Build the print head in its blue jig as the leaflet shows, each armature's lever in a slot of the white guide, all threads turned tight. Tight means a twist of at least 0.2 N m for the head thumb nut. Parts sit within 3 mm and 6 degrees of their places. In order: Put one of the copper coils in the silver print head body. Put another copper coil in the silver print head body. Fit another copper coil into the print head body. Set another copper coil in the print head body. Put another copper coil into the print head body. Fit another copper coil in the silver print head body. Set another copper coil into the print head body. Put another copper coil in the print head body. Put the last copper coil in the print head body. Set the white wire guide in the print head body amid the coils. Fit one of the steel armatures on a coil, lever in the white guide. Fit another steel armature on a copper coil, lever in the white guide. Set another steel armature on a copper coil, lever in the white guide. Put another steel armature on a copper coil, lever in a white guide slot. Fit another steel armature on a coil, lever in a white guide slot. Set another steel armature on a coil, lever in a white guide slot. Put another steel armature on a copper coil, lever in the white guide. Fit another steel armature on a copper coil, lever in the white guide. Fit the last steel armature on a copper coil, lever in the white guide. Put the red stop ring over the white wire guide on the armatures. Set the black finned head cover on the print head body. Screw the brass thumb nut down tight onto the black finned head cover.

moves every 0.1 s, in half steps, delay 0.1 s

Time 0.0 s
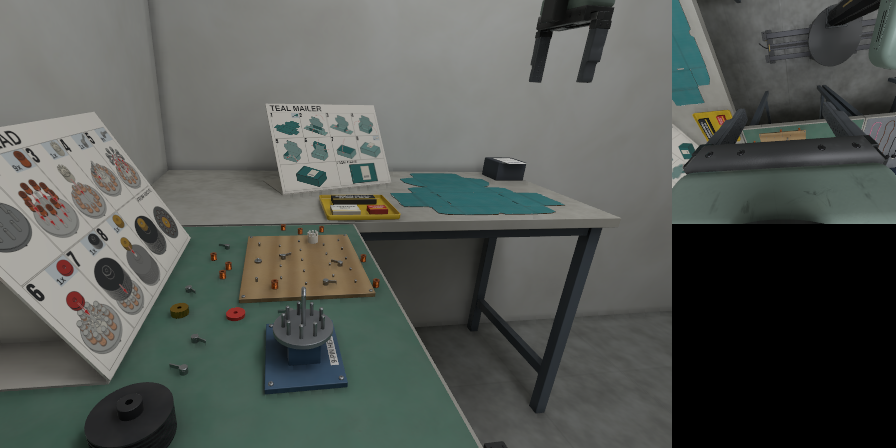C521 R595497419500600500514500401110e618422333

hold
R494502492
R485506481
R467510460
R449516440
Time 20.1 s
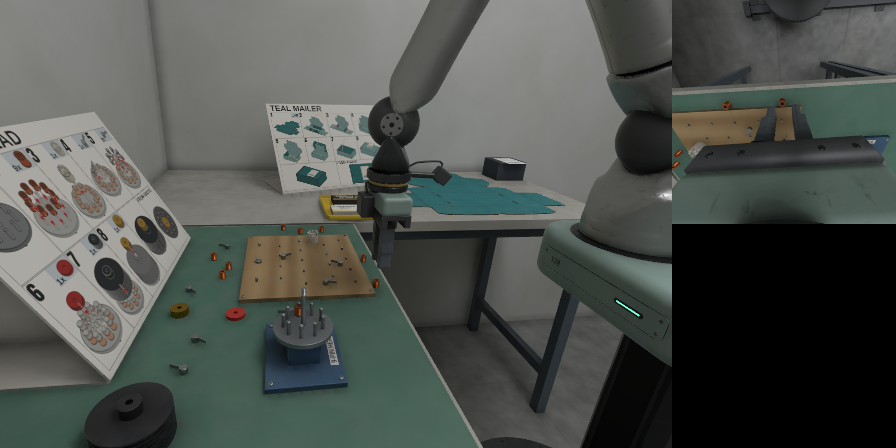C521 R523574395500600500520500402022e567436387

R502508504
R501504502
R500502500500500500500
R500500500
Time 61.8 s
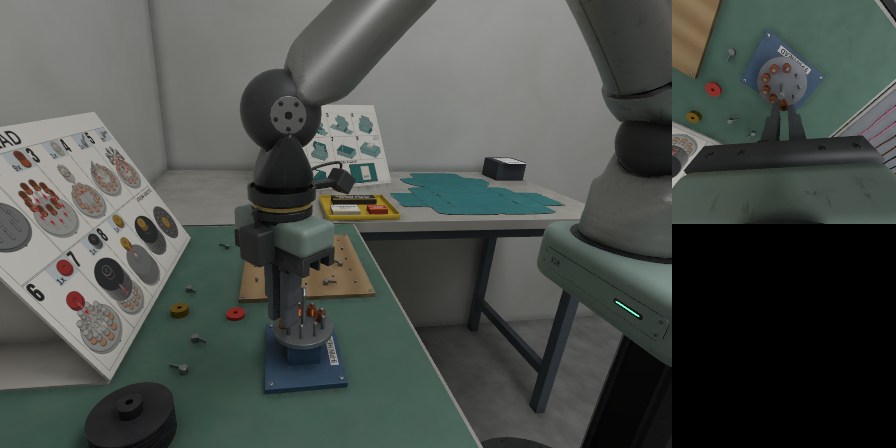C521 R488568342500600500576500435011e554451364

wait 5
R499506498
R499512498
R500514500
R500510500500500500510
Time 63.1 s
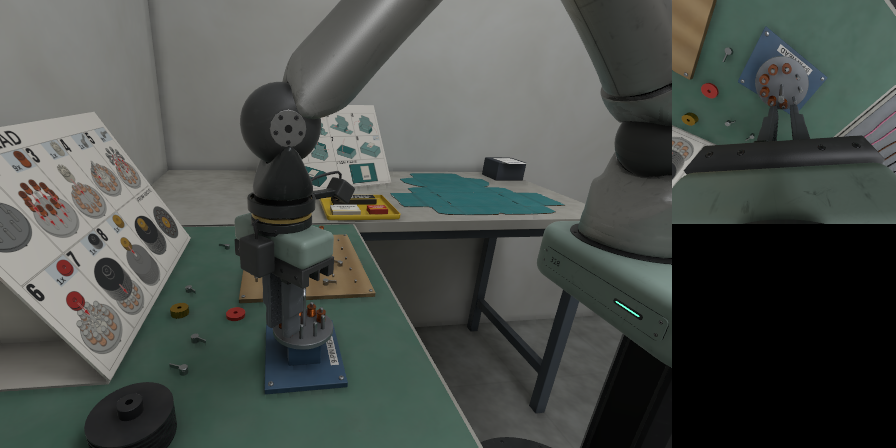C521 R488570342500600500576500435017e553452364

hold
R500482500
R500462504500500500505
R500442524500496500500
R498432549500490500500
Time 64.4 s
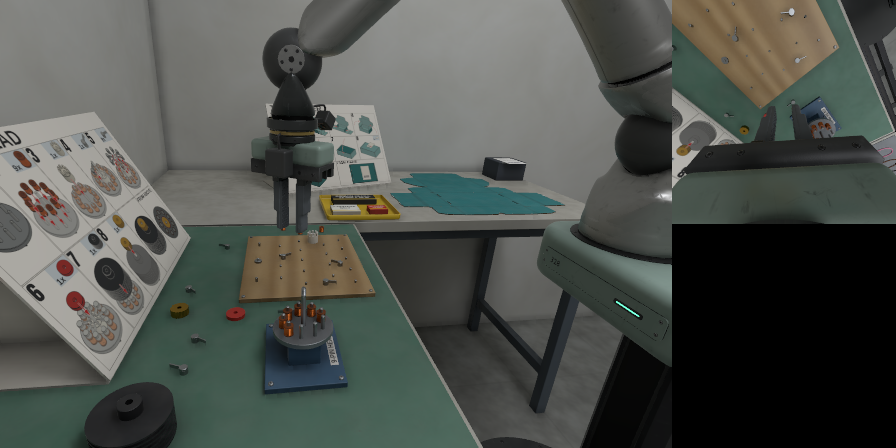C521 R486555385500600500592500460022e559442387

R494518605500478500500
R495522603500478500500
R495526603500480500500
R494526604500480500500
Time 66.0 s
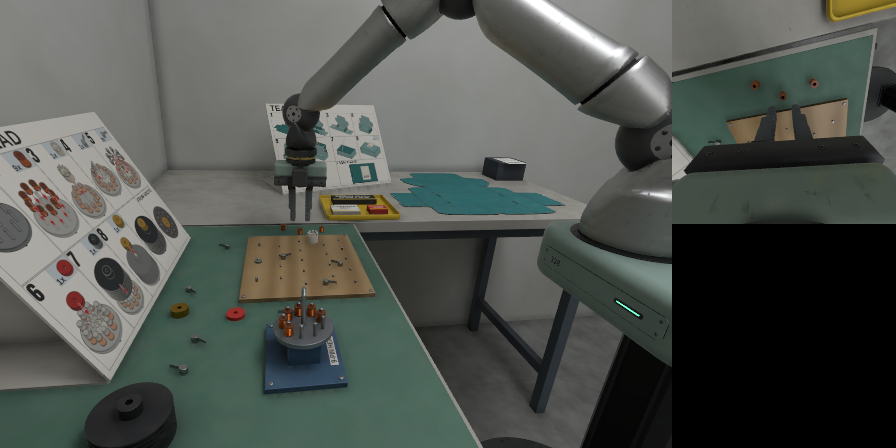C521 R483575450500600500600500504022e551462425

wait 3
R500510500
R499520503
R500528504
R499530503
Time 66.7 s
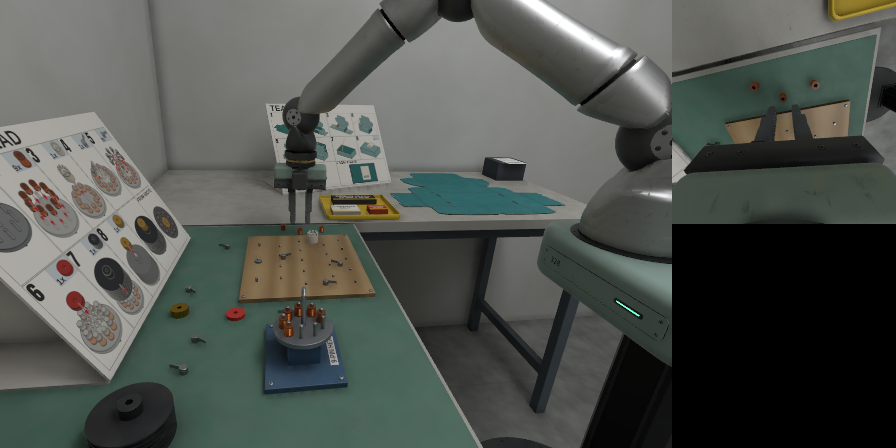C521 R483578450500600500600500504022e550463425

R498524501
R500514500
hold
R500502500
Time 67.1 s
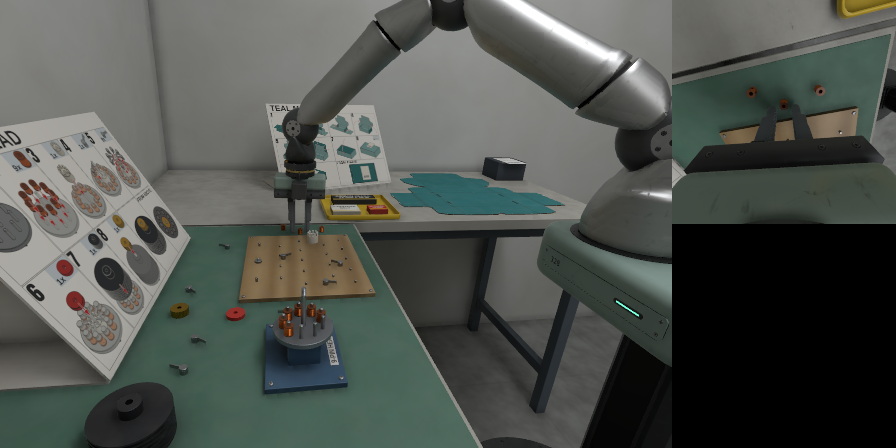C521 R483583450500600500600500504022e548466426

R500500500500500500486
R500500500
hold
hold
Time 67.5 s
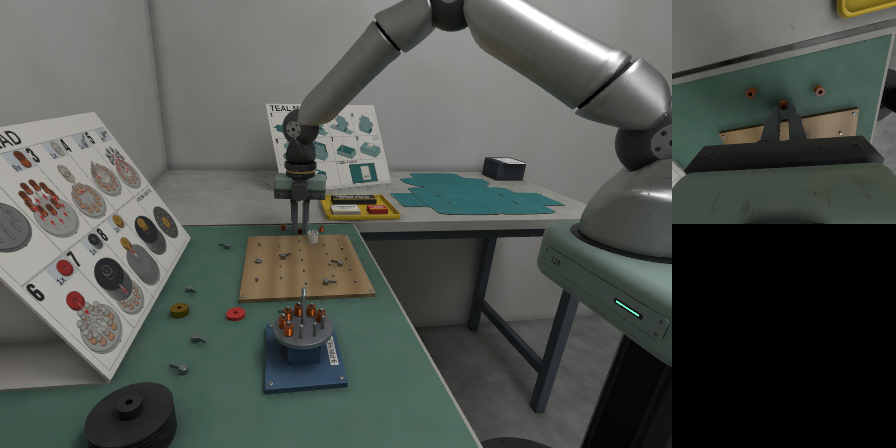C521 R483583451500600500600500504011e548466426

hold
R500500500500500500497
R500500500500500500504
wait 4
R499484498500500500505
R500468491
R504456461
R507450431
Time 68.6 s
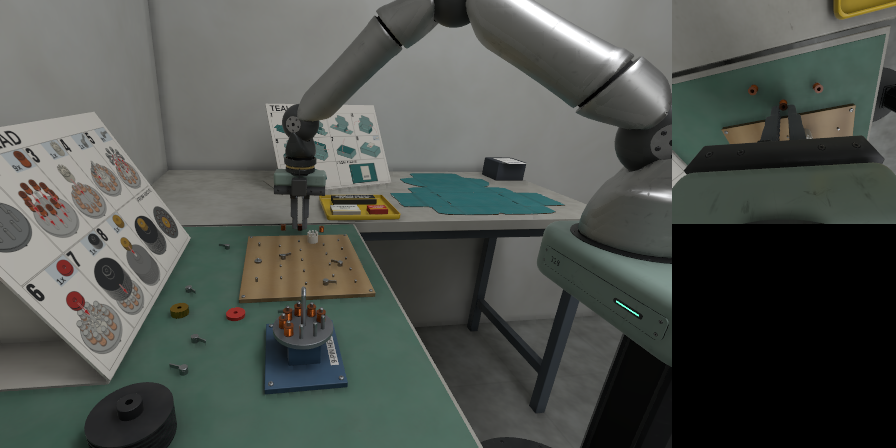C521 R483579450500600500600500504011e549464425

R507452413
R507458407
R507462403500502500500
R509464402
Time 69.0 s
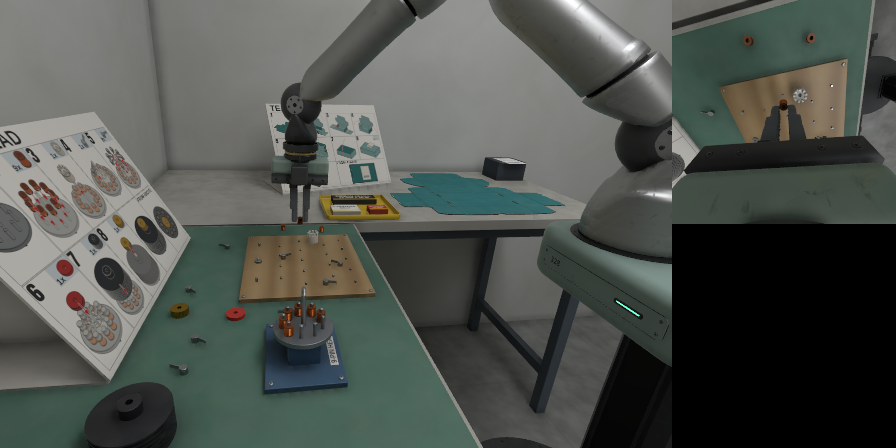C521 R485569432500600500600500504011e553454415

R509468402
R509470402499502498500
R508472400
R508474400
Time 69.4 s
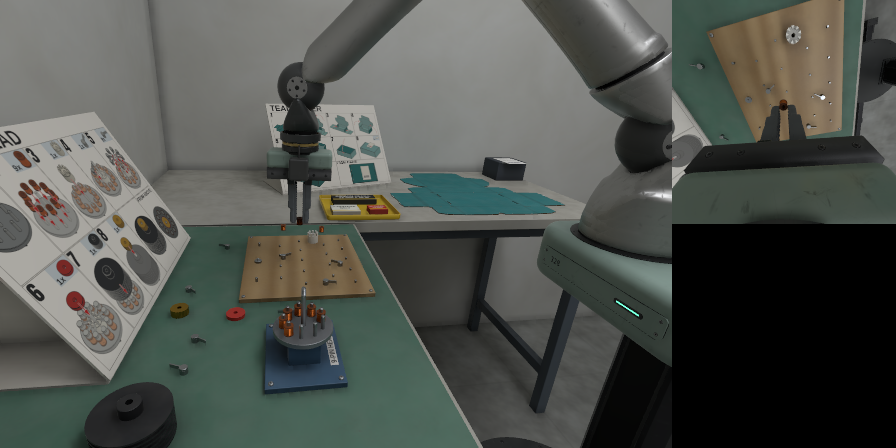C521 R486562410500600500600500502011e557446403

R508474400
R508476400500502500500
R509480397
R509482397
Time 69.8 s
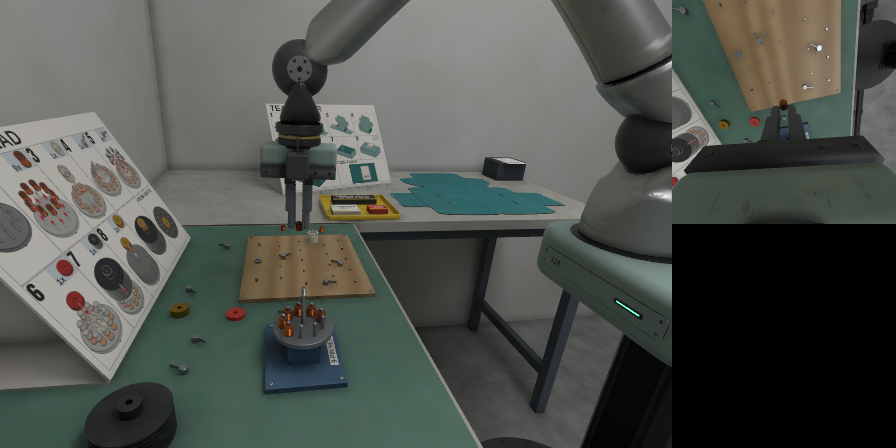C521 R488556388500600500600500501011e560442393

R509484397
R509488397498502501500
R509494397
R510502399500502500500
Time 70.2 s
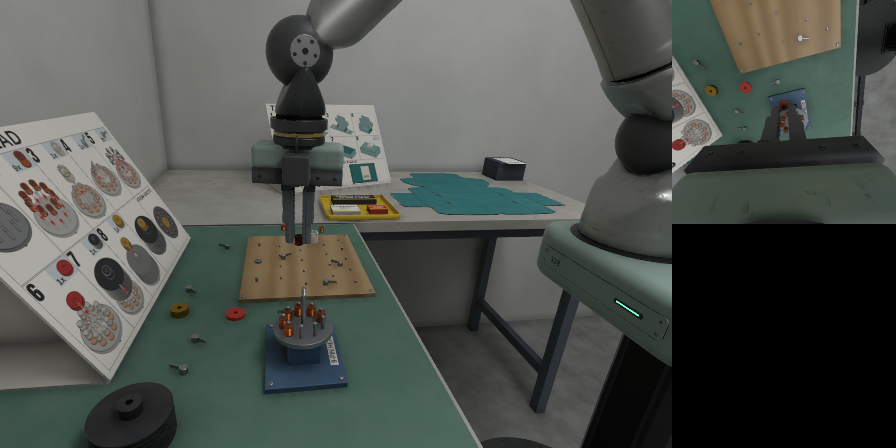C521 R490553364500600500600500500011e561440383

R509516402
R510530410
R508544439498502501500
R506554473
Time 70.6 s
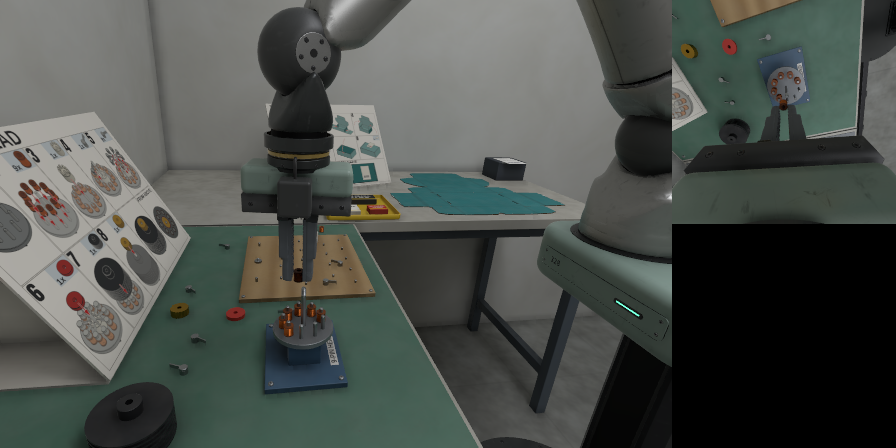C521 R492556343500600500600500499011e559443373

R503542497e485518485
R500524504500500500500
R500512504
R499506503
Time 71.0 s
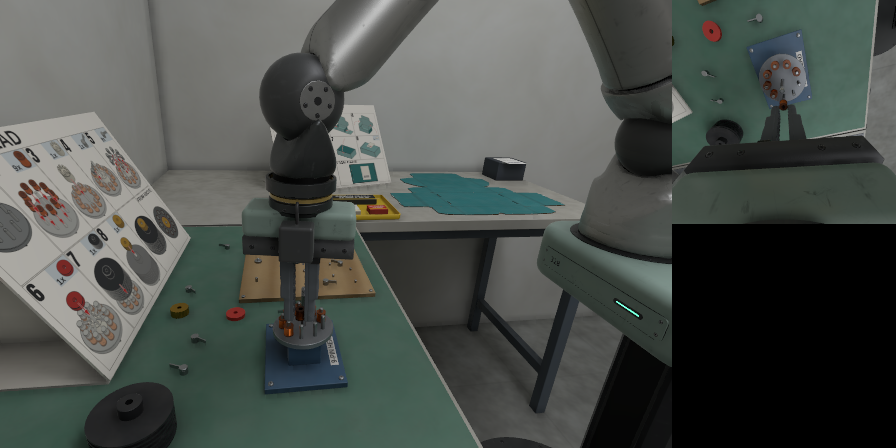C521 R493565340500600500600500498011e556447369

hold
hold
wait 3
R501504502
R501506502
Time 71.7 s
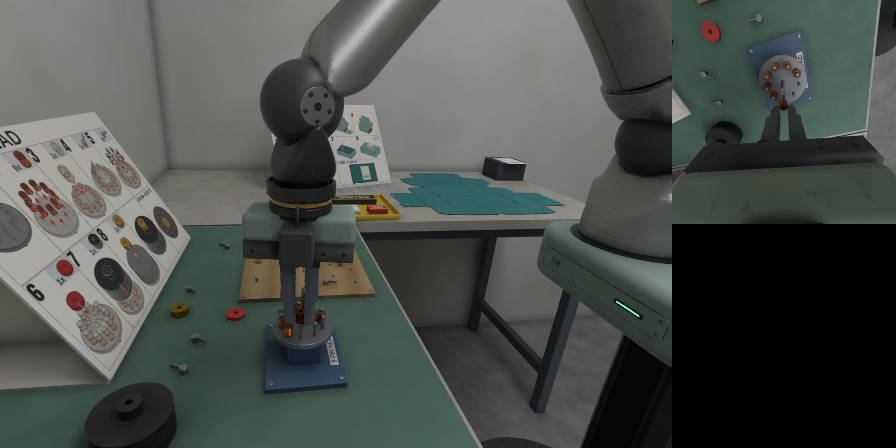C521 R493565340500600500600500498011e555448369

R500506500
R500506500
R500508500
R500508500
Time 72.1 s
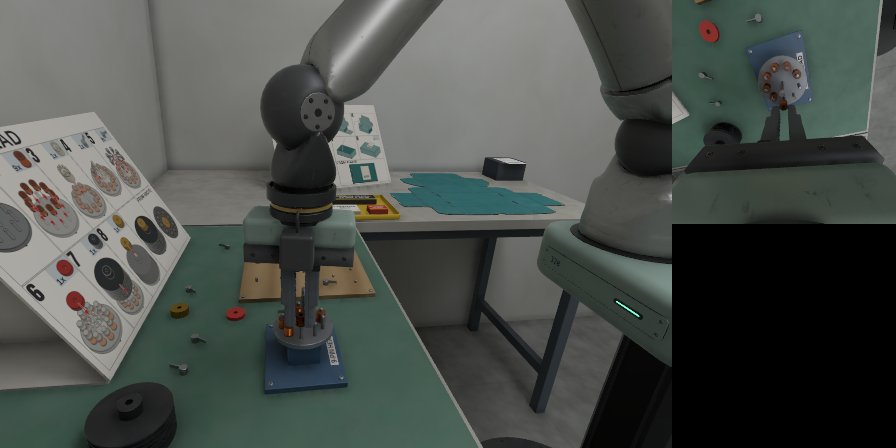C521 R493567340500600500600500499011e555448369

hold
hold
hold
R500506500
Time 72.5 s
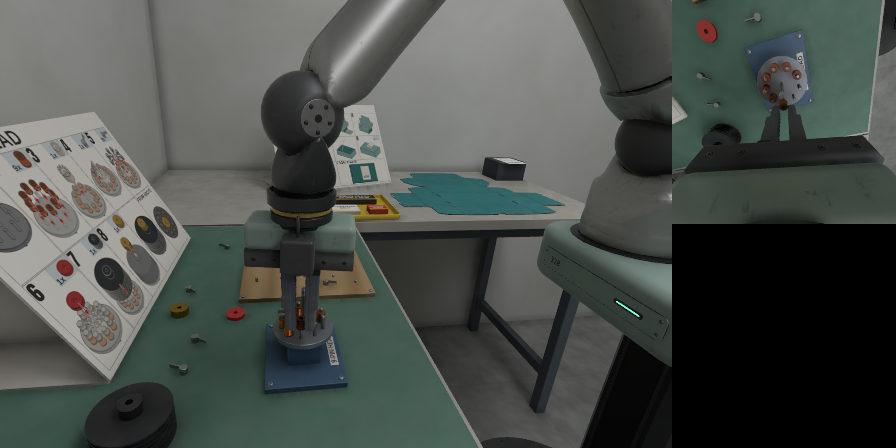C521 R493568340500600500600500498011e554449369

R500512500
R500512500
R500510500500500500510
R500506500500500500506
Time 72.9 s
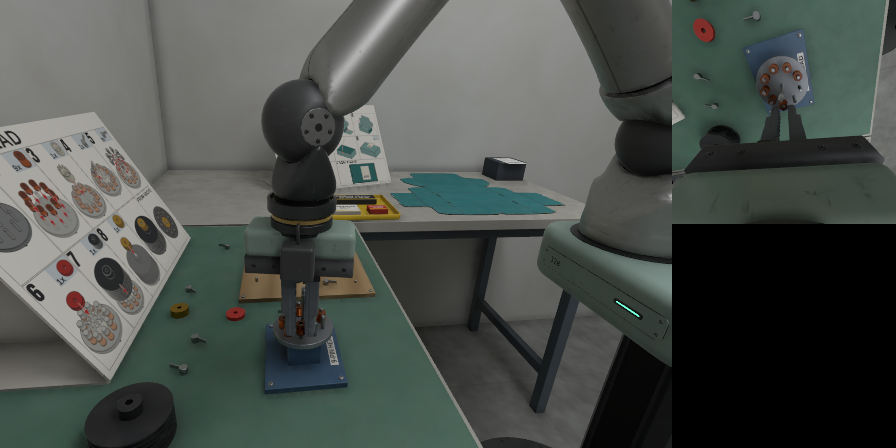C521 R493570340500600500600500499012e553449369

hold
hold
hold
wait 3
R500484500
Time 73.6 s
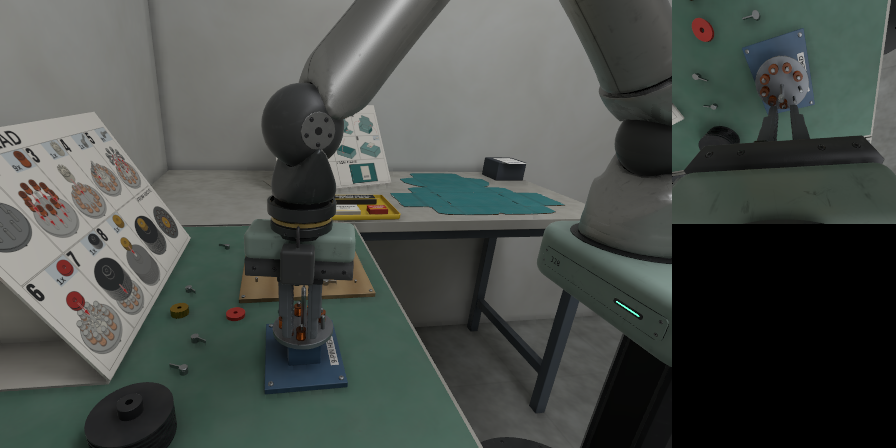C521 R493570340500600500600500499017e553450369

R500464504500502500505
R500444524500510500500
R501434548500520500500
R503444566500528500500
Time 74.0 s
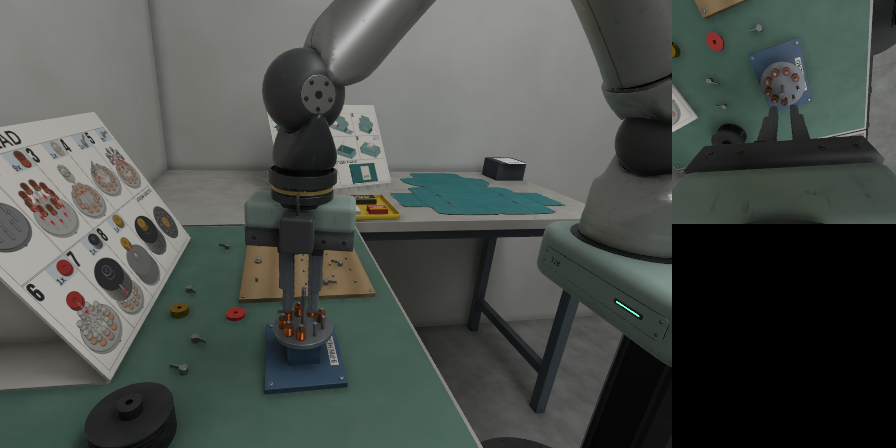C521 R493561344500600500600500493017e557446371

R505464579499534498500
R502480582499536498500
R503490584502536499500
R503496584502536499500
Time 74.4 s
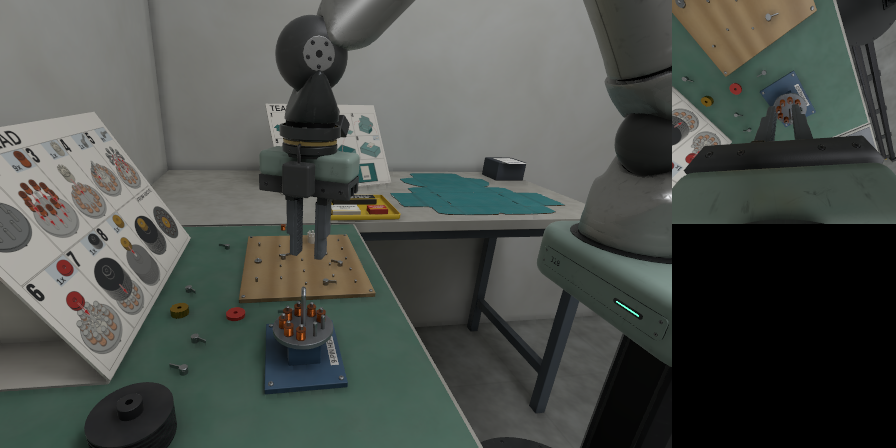C521 R494553361500600500595500467022e563440378

R503502584500536500500
R503504584500536500500
R502506582500536500500
R502510582500536500500
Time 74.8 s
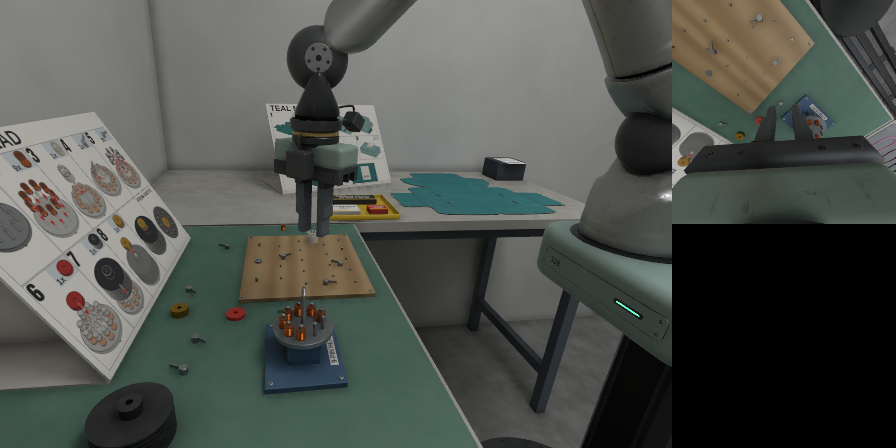C521 R495554380500600500582500442022e564438384

R503512584500536500500
R503512584500534500500
R503514584500534500500
R503516584502536499500
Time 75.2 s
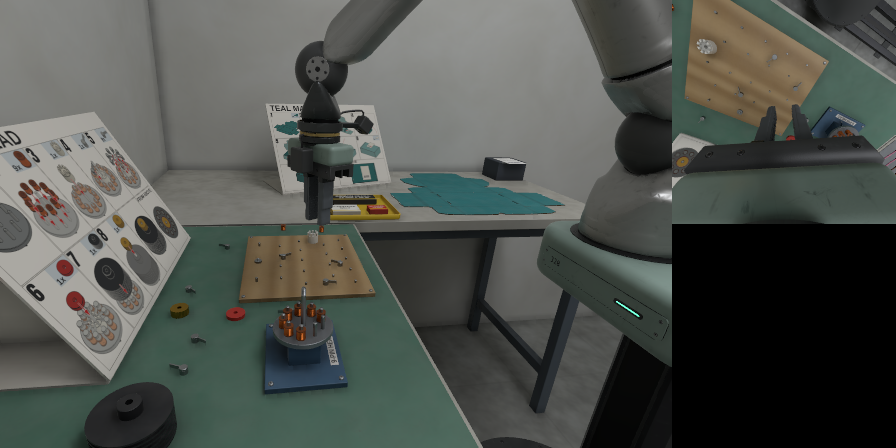C521 R495556399500600499563500422022e564439390

R504516582502536499500
R504518582500536500500
R503520584500536500500
R503522584500536500500
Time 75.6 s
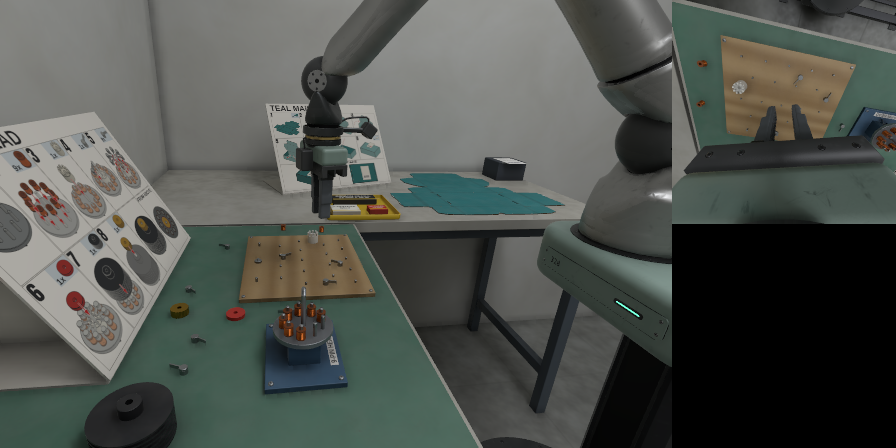C521 R496560417500600500539500408022e561441396

R503522584501536502500
R504524582500536500500
R502526582500536500500
R502530582500534500500
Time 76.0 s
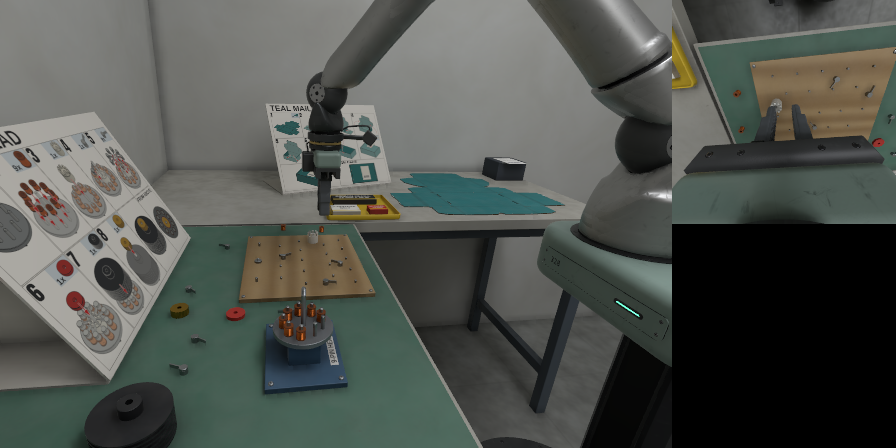C521 R497566436500600499512499401022e557446403

R504530582502534499500
R503530571502530499500
R501528556501524502500
R501522537501516502500
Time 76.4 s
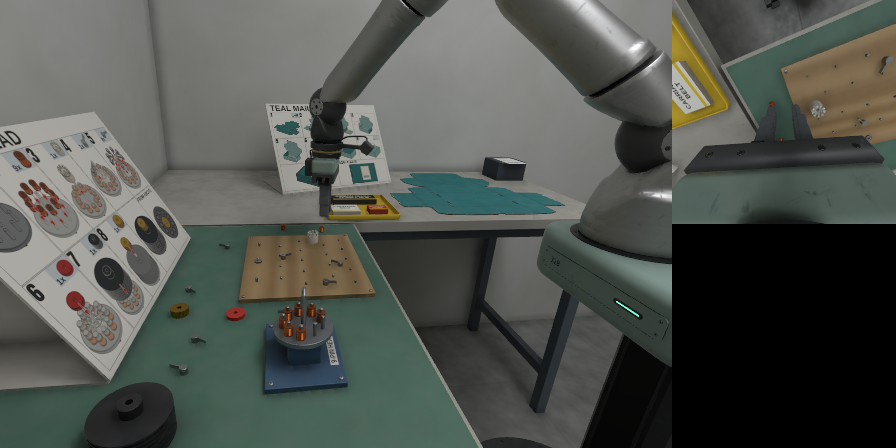C521 R497572453501600500487500401022e552453411

R502516519500508500500
R499508507500504500500
R500504504
hold
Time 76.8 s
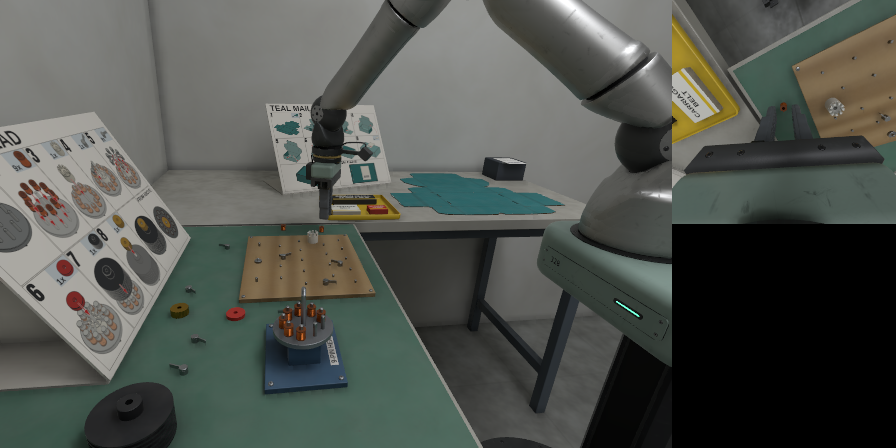C521 R497575457500600500481500402022e550457415

hold
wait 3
R500510500e491506495
R498520501
R498528501
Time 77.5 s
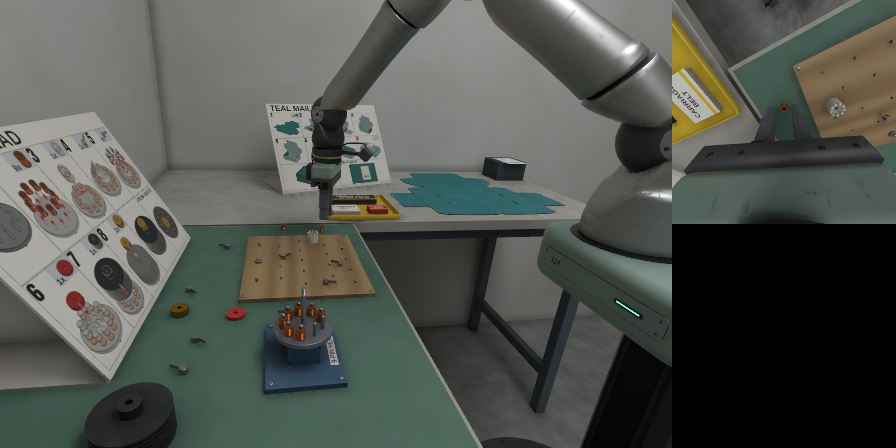C521 R498576457500600500481500402022e550457414

R500530500
R500524500
R500516500
hold
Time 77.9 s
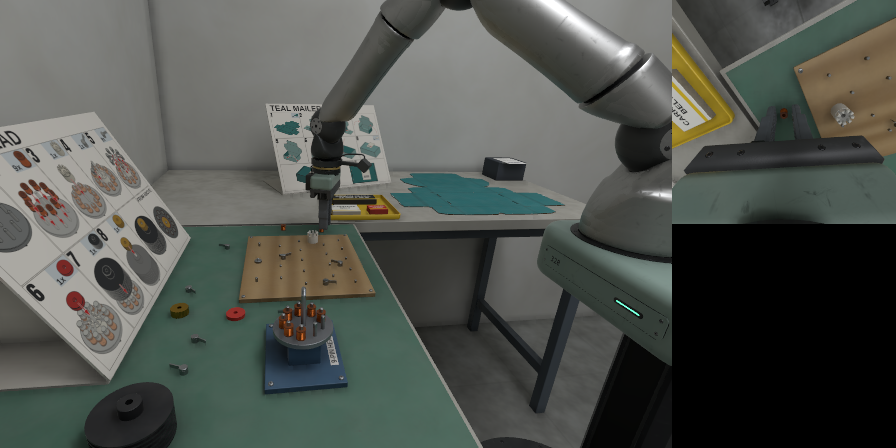C521 R497582457500600500481500402022e547461415

hold
R500500500500500500486
R500500500
hold
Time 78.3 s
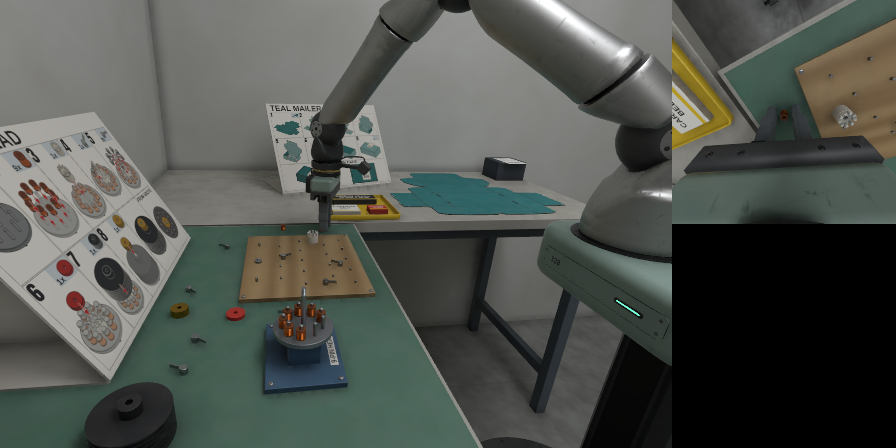C521 R497583457500600500481500402020e547461416

hold
hold
R500500500500500500497
R500500500500500500504
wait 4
R499484498500500500505
R500468491
R503456463
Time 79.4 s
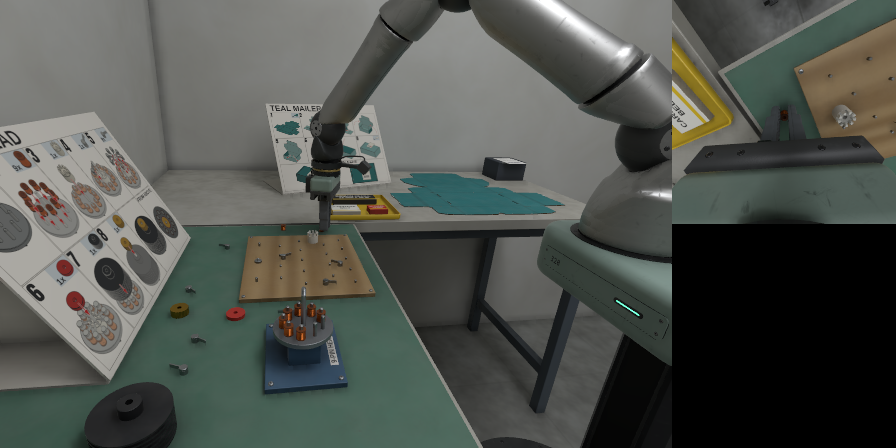C521 R497582457500600500481500402011e547460415

R505452432
R507458412
R507468403
R506476401
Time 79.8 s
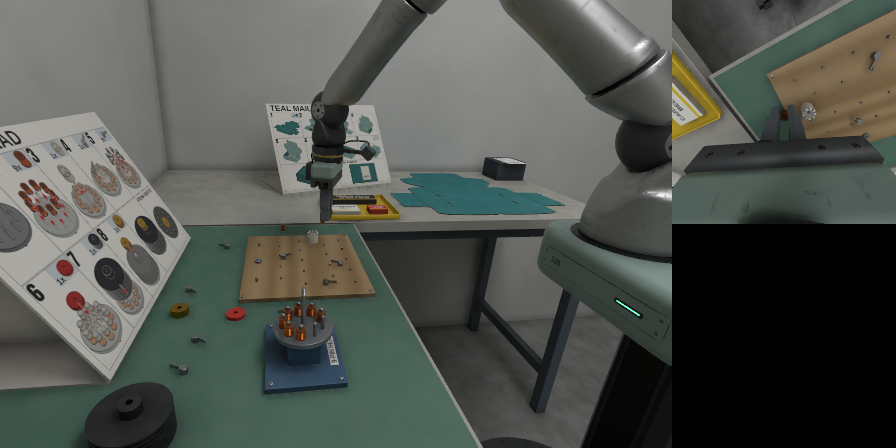C521 R498572444500600500481500402011e552451406

R505478399
R505482399
R507484398
R506486396
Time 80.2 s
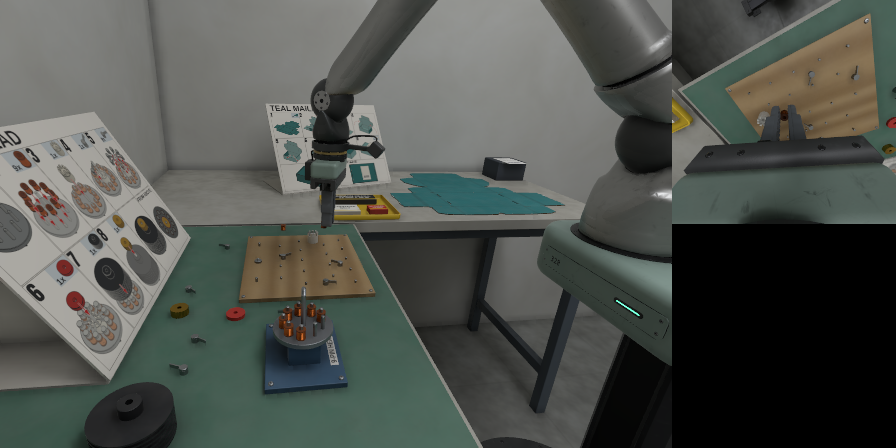C521 R499567421500600500481500402011e557444393

R505488397
R505490397
R506490396
R506492396
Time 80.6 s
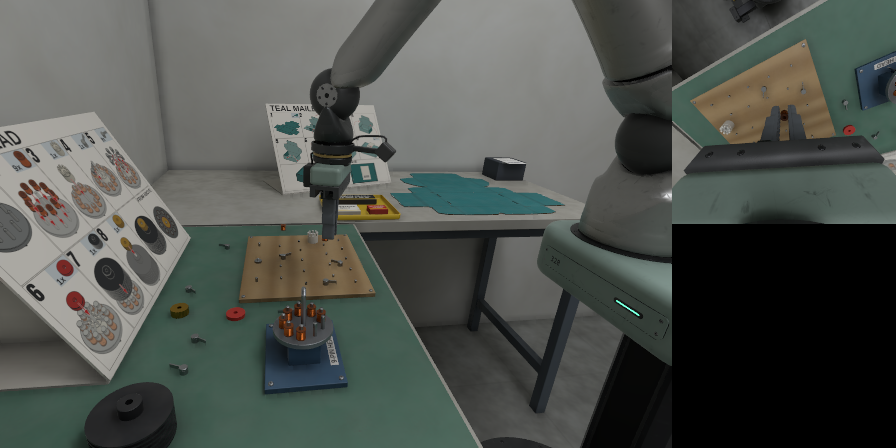C521 R501564398500600500481500402011e561440382

R505494397
R505496397
R505496397
R503500398
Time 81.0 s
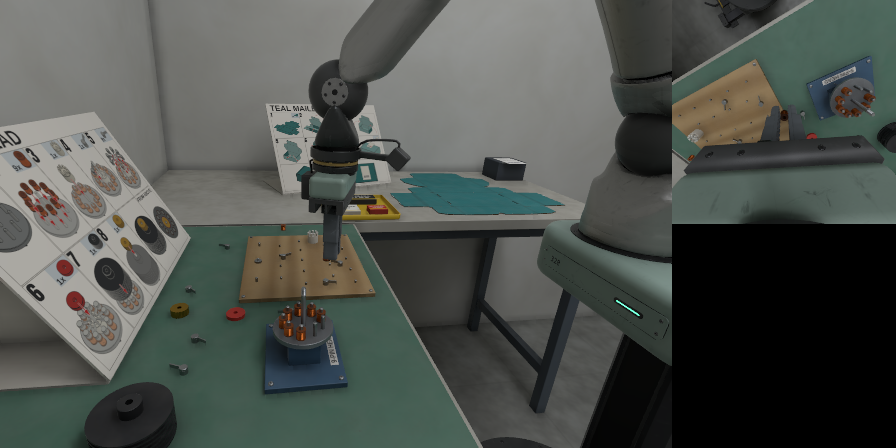C521 R502563375500600500481500402011e565439371

R502502401
R500506412
R498510433e502514460
R496512458e499514472
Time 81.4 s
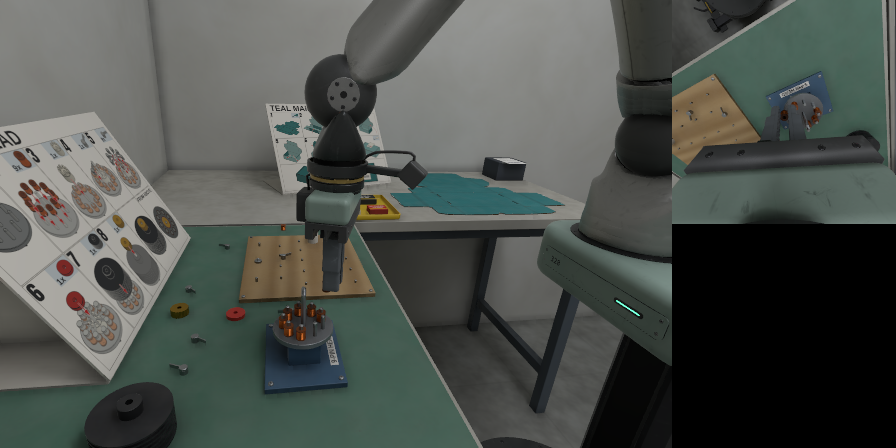C521 R502563354500600500481500402011e566441361

R497510477
R496506491
hold
hold
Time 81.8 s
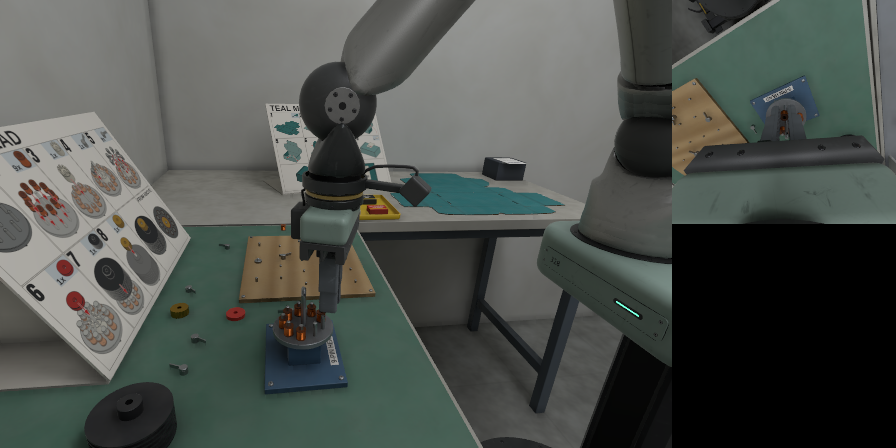C521 R501565347500600500481500402011e565443357

hold
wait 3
R500504500
R500506500
R502506499
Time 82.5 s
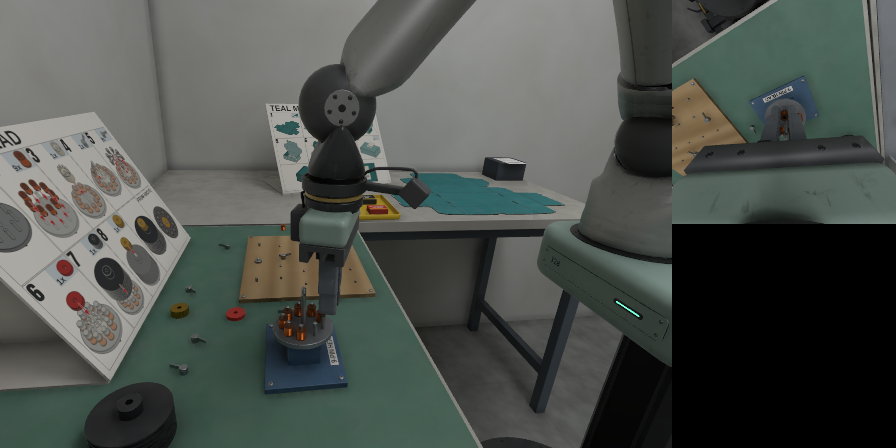C521 R501566347500600500481500402011e565443357

R502506499
R500508500
R498508501
hold
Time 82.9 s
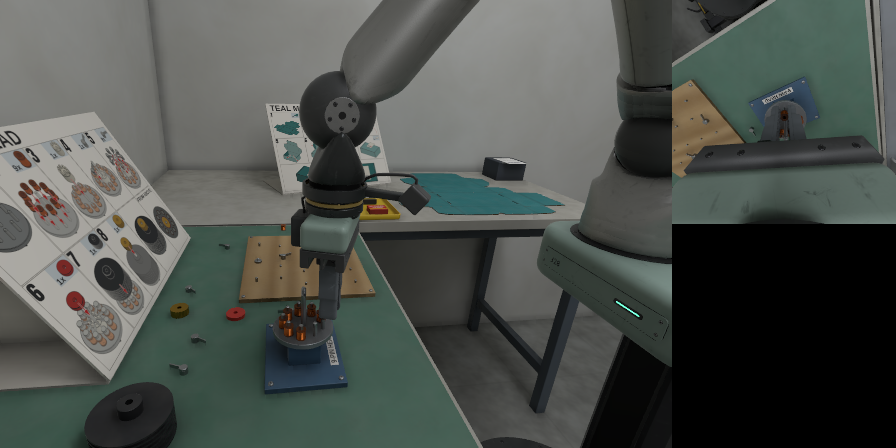C521 R502568347500600500481500402011e564444356

hold
R500500500
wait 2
R500506500
R500512500
R500512500
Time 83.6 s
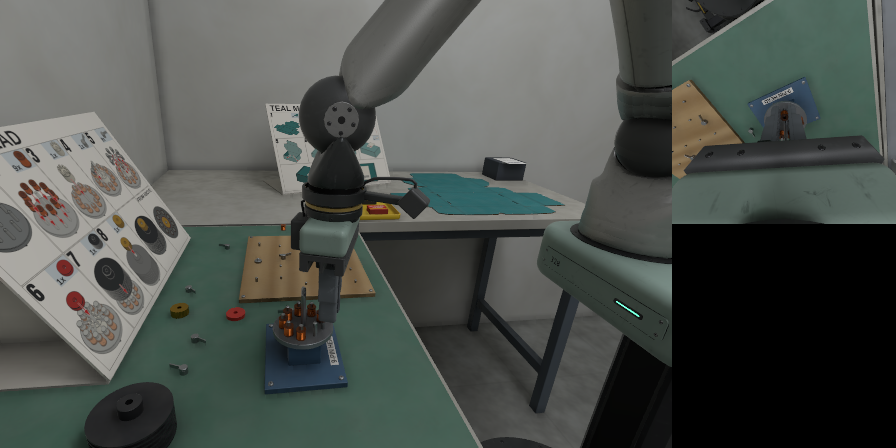C521 R502569347500600500481500402011e564445356

R500510500500500500510
R500506500500500500506
hold
hold
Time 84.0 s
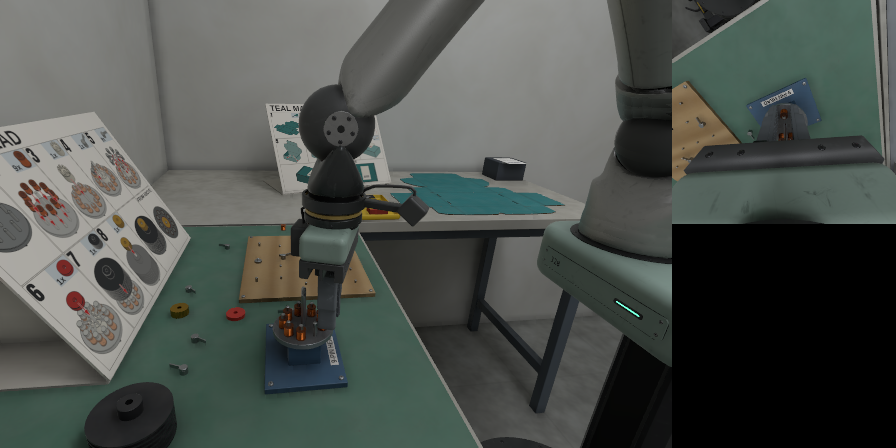C521 R501570347500600500481500402017e563446356

hold
R500500500
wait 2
R500484500
R500466504500500500505
R496446520500504500500
R489434540500508500500
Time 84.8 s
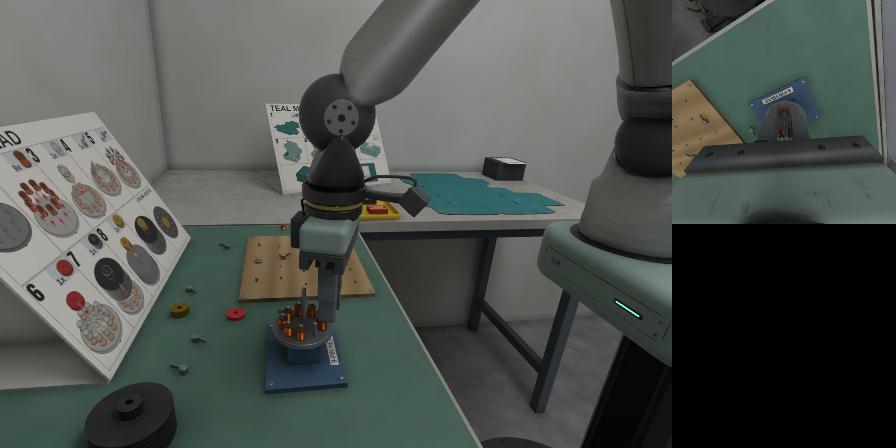C521 R501567347500600500481500402021e565444357

R482442567500512500500
R477462587500516500500
R475480596500518500500
R476490598500518500500
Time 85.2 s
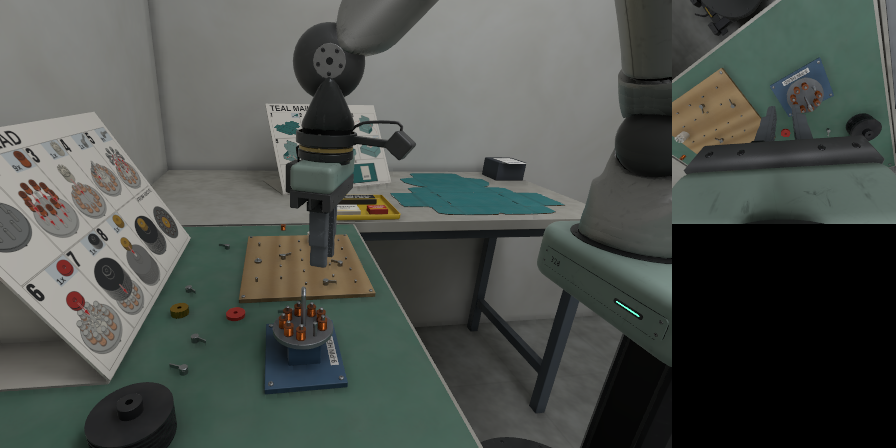C521 R498555361500600500472500404022e568439364

R473498597500518500500
R473504597500518500500
R474510599500518500500
R474512599500518500500
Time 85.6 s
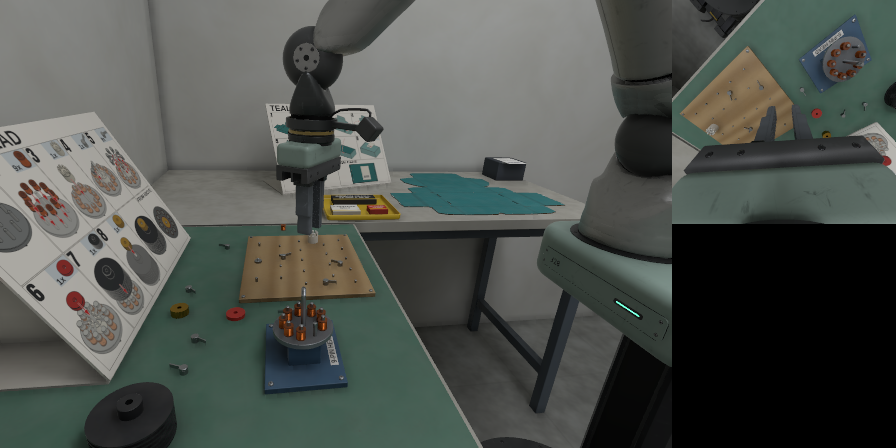C521 R492554383500600500459500409022e563440372

R475516596502518499500
R475518596502518499500
R475520596500516500500
R475522596501516502500
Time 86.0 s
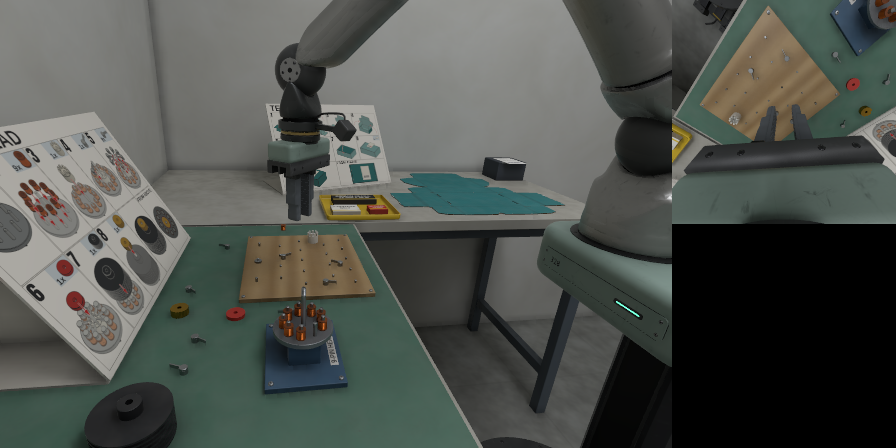C521 R487557405501600500447500415022e556445381

R475524596501518502500
R474526595500518500500
R476528594500518500500
R476530594501518502500e465550544
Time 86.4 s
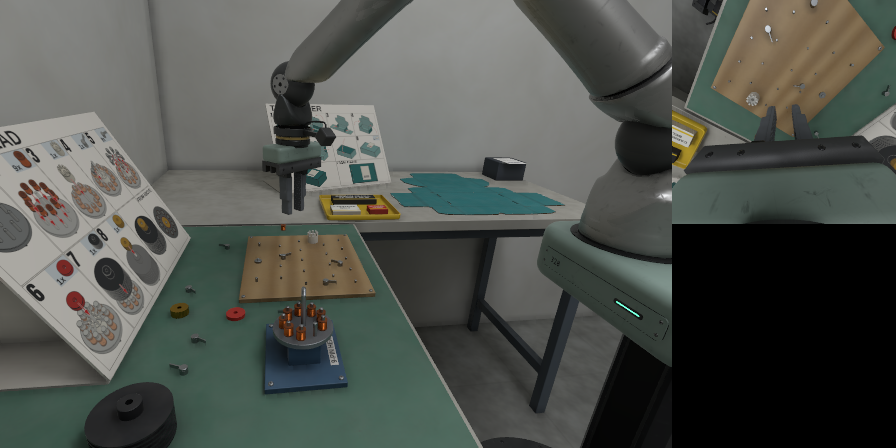C521 R481562427501600500436500423022e547454391

R477532591501516502500
R476536588500516500500
R481534574500514500500
R485530559501510502500
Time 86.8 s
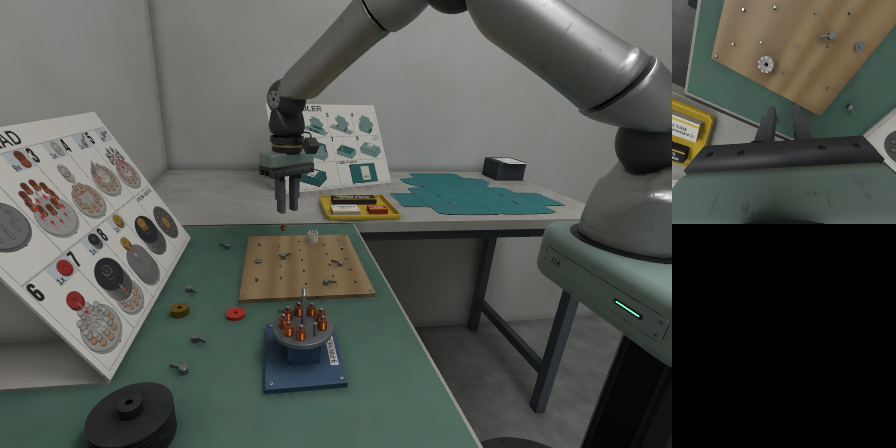C521 R476570447501600500426500432022e540466402

R492522536501506502500
R495516518500504500500
R496508506
R499506503
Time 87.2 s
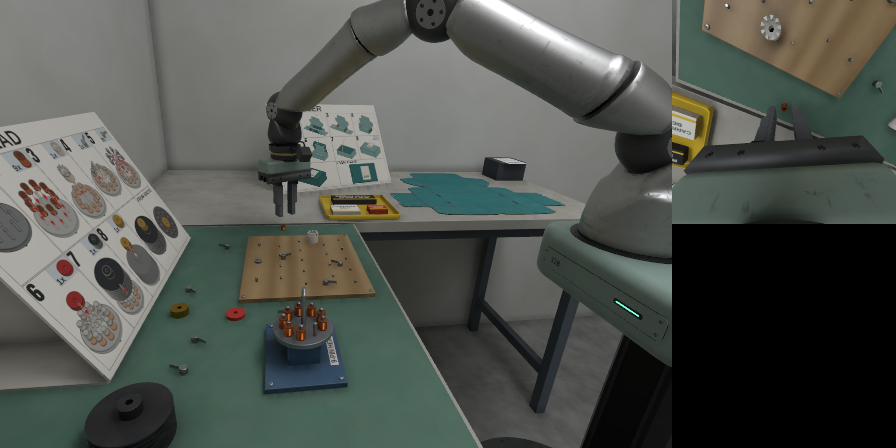C521 R474575456500600500423500437022e537473408

hold
hold
hold
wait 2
R500508500
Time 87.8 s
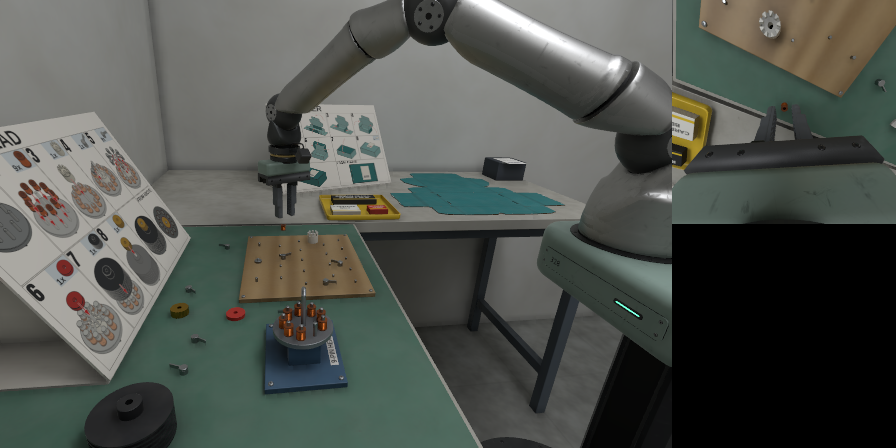C521 R474576456500600500423500437022e537474409

R500518500
R498528501
R498530501
R500524500
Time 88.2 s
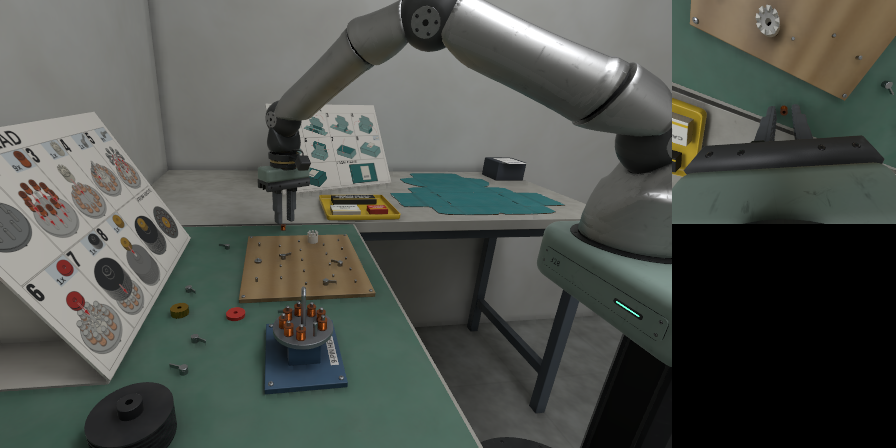C521 R473580456500600500423500437022e536476409

R500514500
hold
R500502500
R500502500500500500486
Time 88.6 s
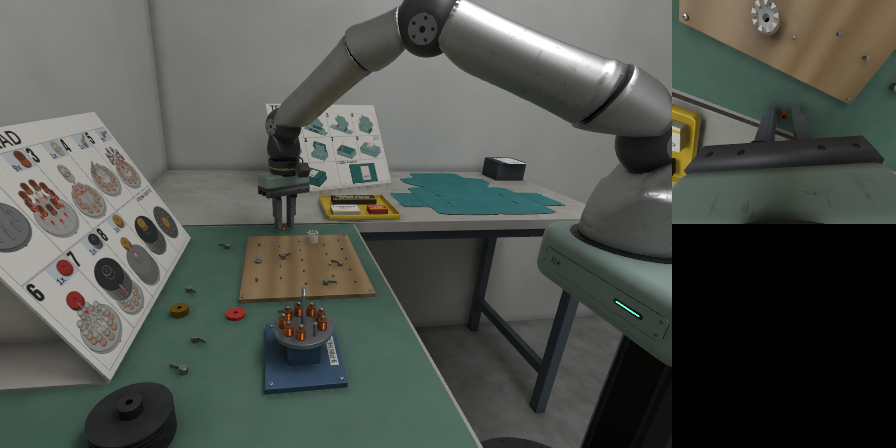C521 R473583456500600500423500437022e535478410

hold
hold
hold
R503500501500500500497
R503500501500500500497
